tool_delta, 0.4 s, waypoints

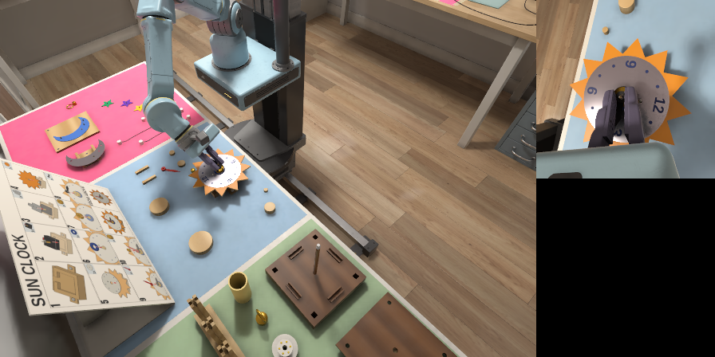R -185 654 567, 61 71 -34, -49 0 -87, 12. Base. Camera 1525, -5 79 62, 100 6 0

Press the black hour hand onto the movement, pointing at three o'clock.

R499501502500500500510 B500500500
